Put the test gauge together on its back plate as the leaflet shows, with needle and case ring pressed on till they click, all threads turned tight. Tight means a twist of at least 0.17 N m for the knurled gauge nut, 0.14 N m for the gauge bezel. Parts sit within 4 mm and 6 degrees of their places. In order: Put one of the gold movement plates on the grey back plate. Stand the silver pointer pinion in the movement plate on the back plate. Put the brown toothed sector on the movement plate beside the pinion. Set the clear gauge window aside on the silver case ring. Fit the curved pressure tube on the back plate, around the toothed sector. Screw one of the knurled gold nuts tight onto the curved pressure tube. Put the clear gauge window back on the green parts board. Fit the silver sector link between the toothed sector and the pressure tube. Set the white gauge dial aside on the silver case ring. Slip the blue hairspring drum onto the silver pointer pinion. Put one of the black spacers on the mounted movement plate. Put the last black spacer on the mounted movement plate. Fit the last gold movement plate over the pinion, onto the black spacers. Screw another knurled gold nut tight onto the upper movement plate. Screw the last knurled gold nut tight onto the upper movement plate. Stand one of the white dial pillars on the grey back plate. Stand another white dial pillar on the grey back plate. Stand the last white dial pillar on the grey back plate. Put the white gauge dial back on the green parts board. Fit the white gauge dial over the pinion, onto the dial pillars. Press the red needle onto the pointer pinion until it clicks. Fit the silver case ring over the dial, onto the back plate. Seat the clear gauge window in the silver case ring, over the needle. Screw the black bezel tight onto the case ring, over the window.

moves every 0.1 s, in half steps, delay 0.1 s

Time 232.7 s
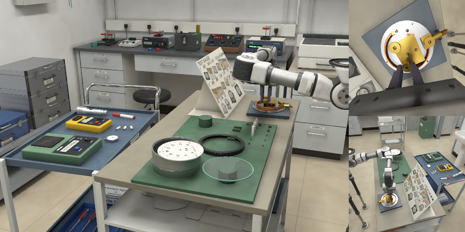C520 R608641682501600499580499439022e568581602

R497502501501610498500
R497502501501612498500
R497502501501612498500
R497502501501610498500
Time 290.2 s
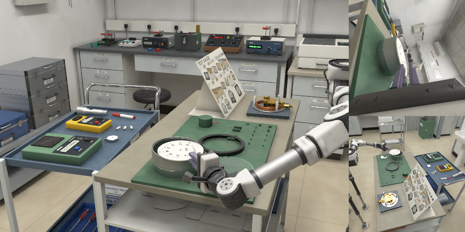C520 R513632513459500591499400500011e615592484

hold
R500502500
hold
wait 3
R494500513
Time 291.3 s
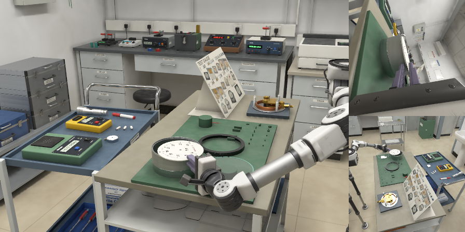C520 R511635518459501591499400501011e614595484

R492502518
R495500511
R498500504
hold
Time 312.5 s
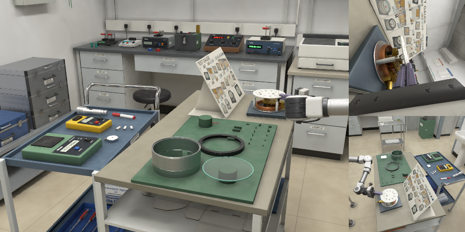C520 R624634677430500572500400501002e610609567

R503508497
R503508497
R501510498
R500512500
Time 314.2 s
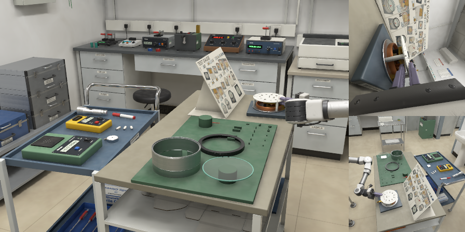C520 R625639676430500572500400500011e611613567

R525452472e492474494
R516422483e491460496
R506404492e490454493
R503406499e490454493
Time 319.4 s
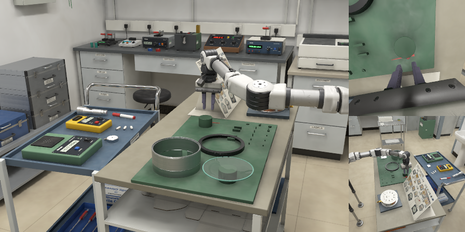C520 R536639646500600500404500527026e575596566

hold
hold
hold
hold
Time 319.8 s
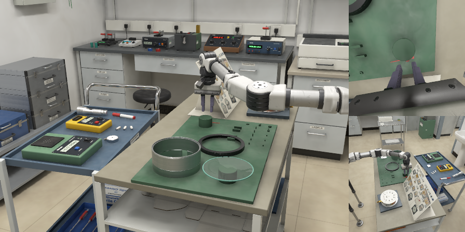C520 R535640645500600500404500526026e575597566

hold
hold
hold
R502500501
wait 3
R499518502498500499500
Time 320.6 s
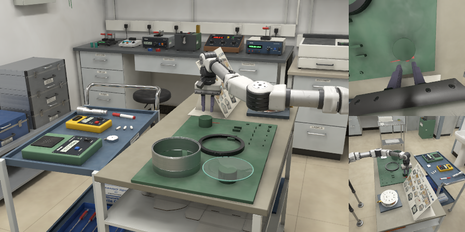C520 R536640646500600500404500526026e575597566

R500538504
R499550506499502497500
R500546504
R501536503
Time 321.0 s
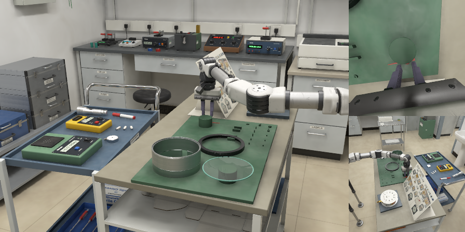C520 R536648646501600499404501527026e575600567

R499526502e501508498
R498514499e499498497
Re500498496
hold
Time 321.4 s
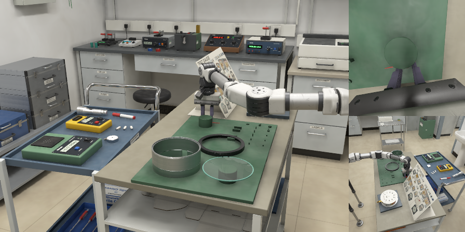C520 R536652647501600499404501527026e575602567

hold
hold
R500500500500500500474
hold
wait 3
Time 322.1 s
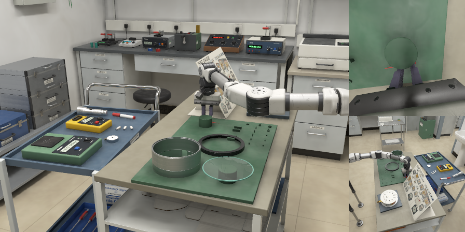C520 R536652647501600499404501527013e575602567

hold
R500492500
R502478501
R503458499500502500500
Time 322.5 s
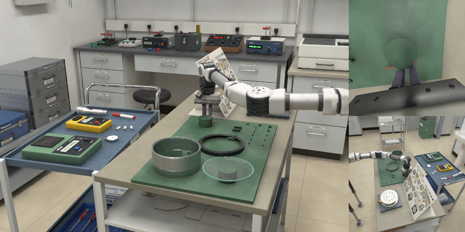C520 R536651647501600499404501527012e575602567

R506436496
R519422491500506500500
R545418482500512500500
R571430482500518500500
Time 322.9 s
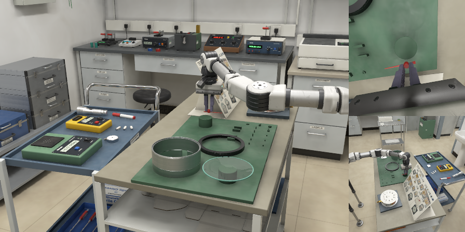C520 R538638645500600499405501530012e575597566

R591444491500524500500
R601462513498528499500
R605478534499530497500
R604488551499530497500
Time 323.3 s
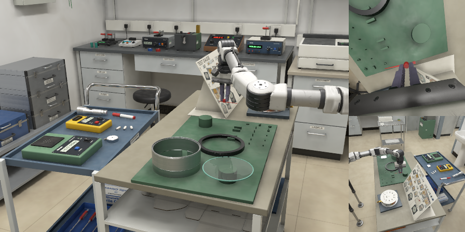C520 R557627645500600499411500546012e574595561

R598494560499528497500
R596496565500526500500
R593498568500526500500
R591500572500526500500
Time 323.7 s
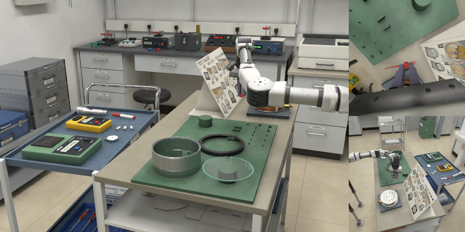C520 R575626656500600499421501561012e576595571

R590500574501526498500
R590500574503526499500
R589500573502526501500
R589502571500526500500
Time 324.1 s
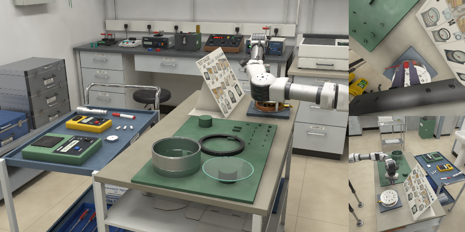C520 R596626673500600499435501576012e582595587

R589502571500524500500
R576510561500520500500
R553526544502516501500
R528530525
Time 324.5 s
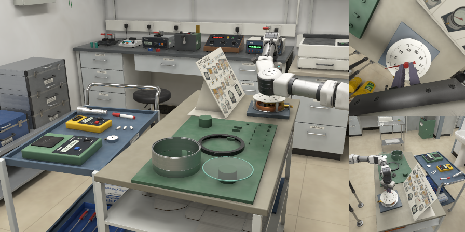C520 R613627687500600498449502586012e592594602

R511518509
Re491420485
hold
hold
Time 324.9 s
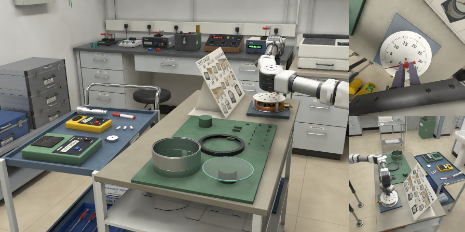C520 R615631689499600499451501587012e594591604

hold
hold
hold
hold
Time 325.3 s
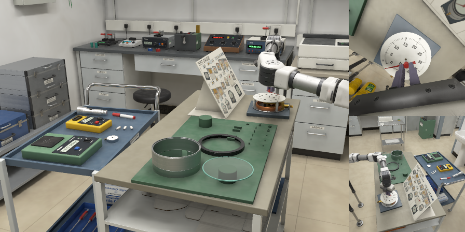C520 R615631689500600499451501587012e593586603

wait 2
R500504500500502500500
R500508500
R498512499
R499512497
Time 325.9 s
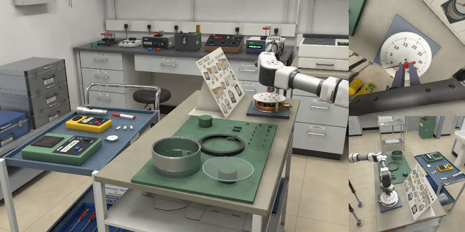C520 R615631689500600499451501587012e593586603

R499510497499500502500
R501510498
R500510500
R500510500
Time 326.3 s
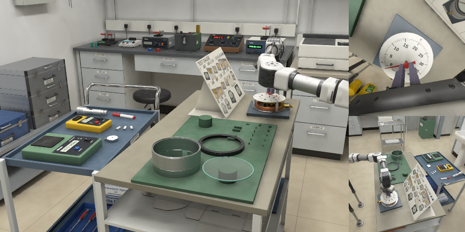C520 R615634688499600499451501587012e593587602

R500508500
R500508500
hold
hold
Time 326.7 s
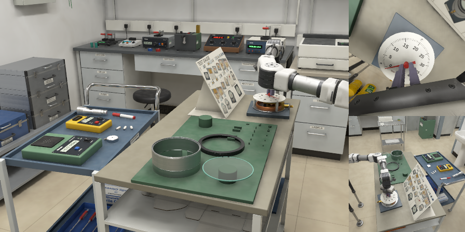C520 R615635688499600499451501587012e593588602

hold
R500506500
R500510500
R500512500
R500516500
R500518500
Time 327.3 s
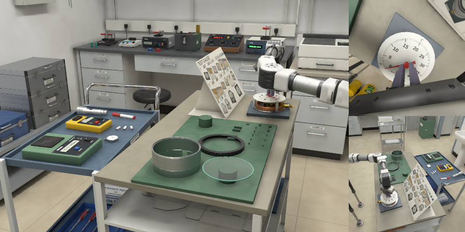C520 R615636688499600499451500587012e592589602

hold
hold
R500506500
R499498502498502499510
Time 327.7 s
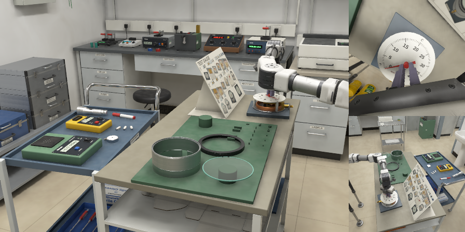C520 R615636688499600499451500587012e592589602

R499496502498502499507
R500496500500500500500
hold
hold
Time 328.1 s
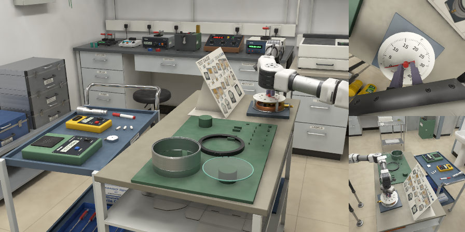C520 R615636688499600498452501588021e593589603

hold
R498496499
R494476493500498500500
R486458481500492500497e489472480
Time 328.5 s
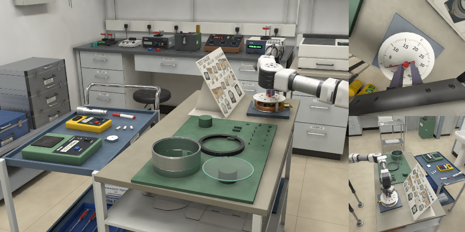C520 R615635688499600498452501588019e593589603

R466462453500482500500
R447478425500472500500
R436492412500468500500
R436496410500466500500e451502407
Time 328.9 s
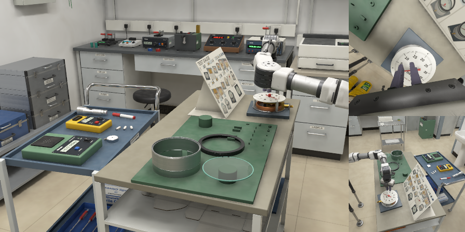C520 R606628677499600499439500579016e587585594

R436498410498466499500e458498406
R436498412498466499500e464500406
R434498411498466499500e471486405
R436498412500466500500e478472399
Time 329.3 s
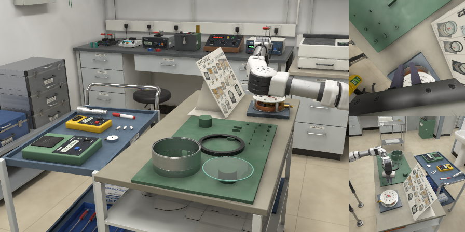C520 R593628658499600499422500562016e578585574

R436498410500466500500e483480402
R436498412498466499500e488494406
R434498411498466499500e493500410
R434498411500468500500e498498408
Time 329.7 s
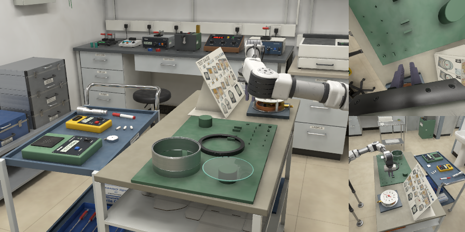C520 R580627640500600499409500541016e574582554

R436498412500468500500e503498412
R436498412500466500500e507498418
R436498412498466499500
R434498411498466499500
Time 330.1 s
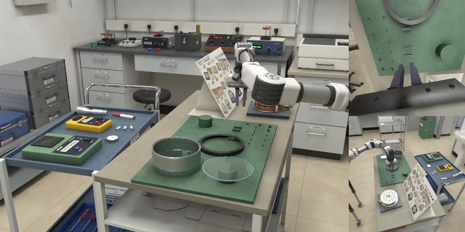C520 R568627624500600499402500522016e574582535

R434498411500466500500e516502426
R436498412500466500500e520498428
R436496412500468500500e520496437
R436498412500468500500
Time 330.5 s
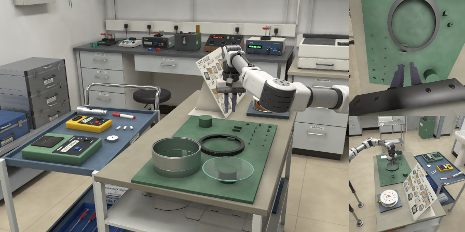C520 R555626605500600499400500497016e577582520

R434498411499466502500
R436498410499466502500e521502450
R436496412500466500500e521496457
R436496412500466500500e521494461
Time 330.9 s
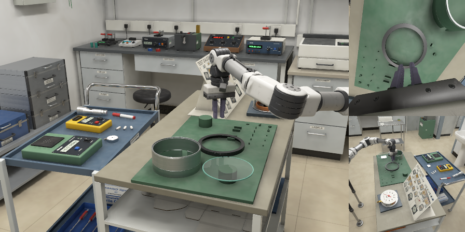C520 R540626584500600499404500471016e582583508

R434498411500466500500e518496468
R435498409497466501500
R436498412497466501500
R440502416500468500500
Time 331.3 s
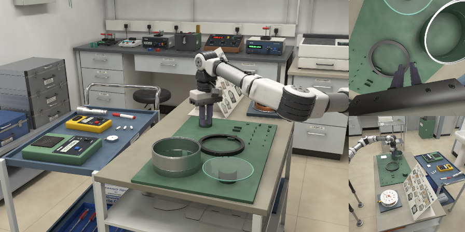C520 R527625565501600499415500448016e586583501

R453516436500476500500e507504488
R470530459499486502500
R486524483499494502500
R496510494
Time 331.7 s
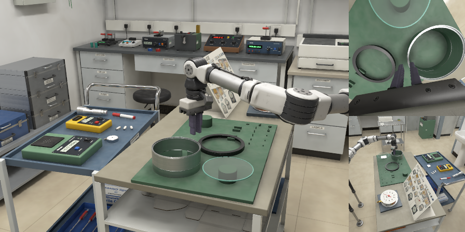C520 R519628554501600499423500436016e587584498

hold
hold
hold
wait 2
R499516502500502500500
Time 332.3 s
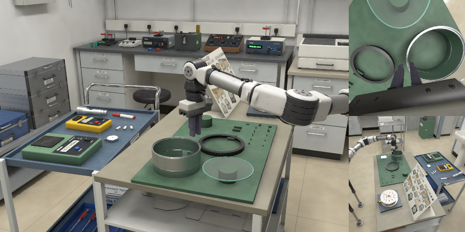C520 R518629553500600499424500435016e587585498

R497532503500504500500
R496542505499506497500
R495540502
R497532501500502500500
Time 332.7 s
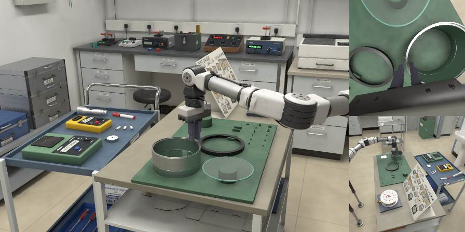C520 R517636554501600498422500438016e587588498

R500524500
R500514500
hold
hold
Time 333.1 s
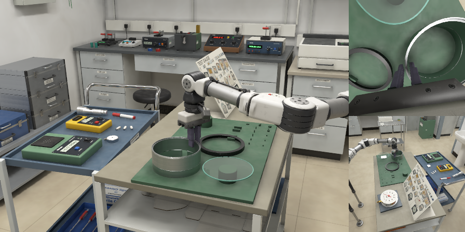C520 R517640554501600499421500438016e586591498

R500498500500500500484
hold
hold
hold
hold
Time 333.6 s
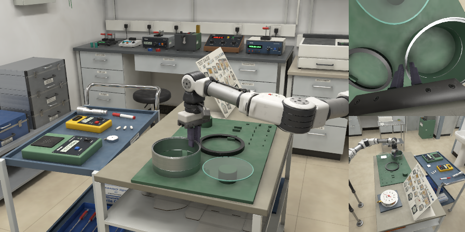C520 R517640554501600499421500438014e586591498

hold
hold
R500492500
R500480500e503482499
R500464500
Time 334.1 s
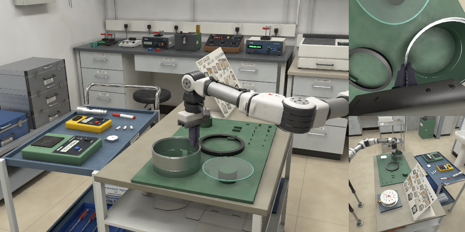C520 R517639554502600499421501438004e586591498

R502448501
R508432508498504504500
R516422518498508504500
R537436540497516503500e501464507
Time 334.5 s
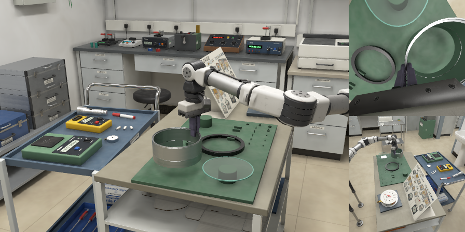C520 R518628555502600500420501439004e586586499

R558458562497522501500e502476505
R572478576499526502500e499484506
R575486580499528502500e503466508
R576490581499530502500e500462515
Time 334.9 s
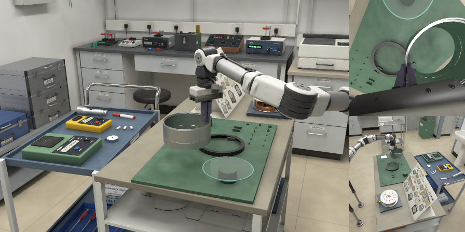C520 R530621568501600499412501453004e586581501

R577492583499530502500e492476523
R577494583499530502500e488488528
R576492582499528502500e485488535
R576490581499528502500e483492540
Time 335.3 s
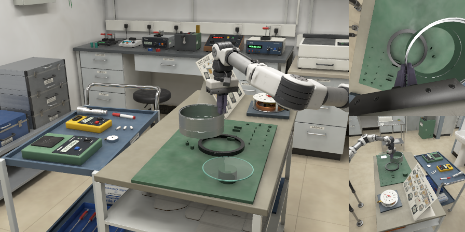C520 R546620585501600499404501473004e585575505

R576490581499530502500e480492546
R576492581499530502500e481492550
R576492582499528502500e480492557
R576492582501528503500e482490562
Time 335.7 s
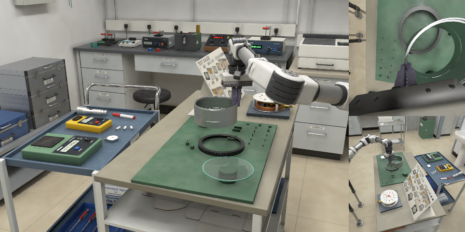C520 R562619602501600498400501493004e581574514

R576490581501528503500e484486567
R575490580501528503500e486486572
R576490581502530501500e488488578
R576492581502530501500e491490581
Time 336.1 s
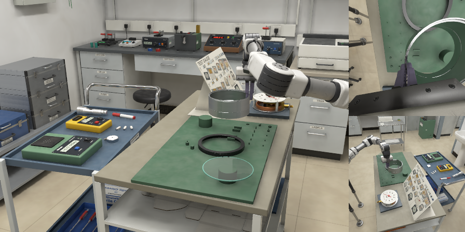C520 R577617619501600498401501514004e577572529

R575490580501528503500e495490587
R574490582501528503500e499490589
R576492582501528503500e504490593
R576492581501528503500e510490593
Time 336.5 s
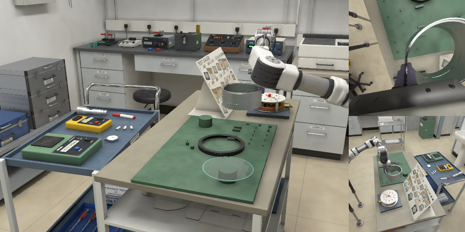C520 R593616636501600498406502534004e576571547

R576490581501528503500e516492596
R576490581501530503500e521494594
R576490581502530501500e527492594
R575492580502528501500e532494592
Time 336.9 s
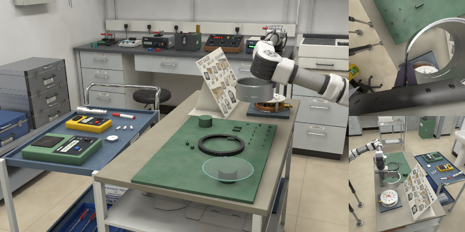C520 R609615653500600497416502554004e579570567

R573490579503526503500e536496589
R567494572503524503500e537500581
R558498562504522502500e534502567
R537512540502514501500e523506543
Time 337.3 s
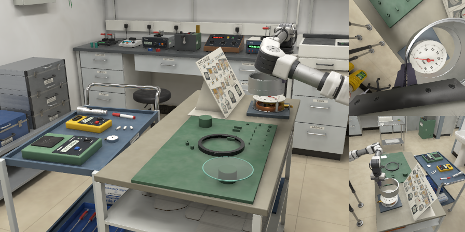C520 R624614669500600498427502568004e586569587

R519522521501508503500e509510519
R505518509e501504503
R501506503
hold
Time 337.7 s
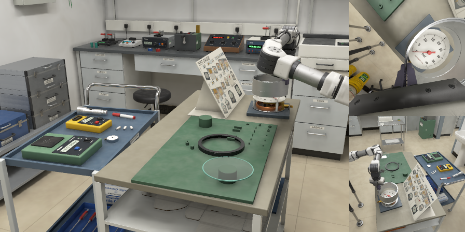C520 R627618673500600497431502572004e590571593

R500496500504500502500
hold
hold
R500496500503500503500
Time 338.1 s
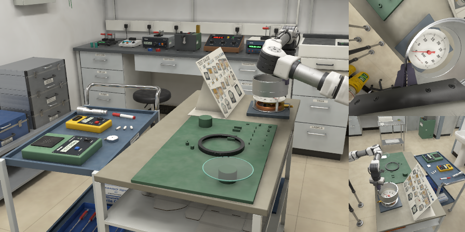C520 R627618673500600498431502572004e589571593

hold
hold
hold
R500508500504500502500
R500518500505500504500
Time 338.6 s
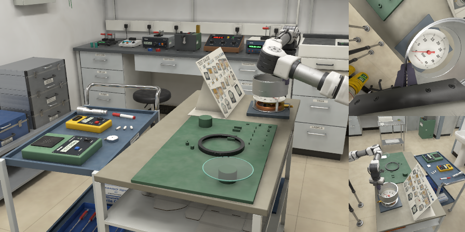C520 R627618673500600498431501572004e589571593

R499524497
R498520499505500504500
R500512500
R500502500
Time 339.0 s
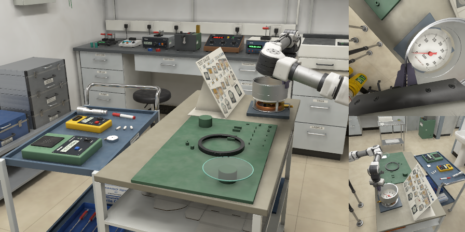C520 R627623673498600500431499573004e588573592

hold
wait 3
R500500500
R500504500
R500506500
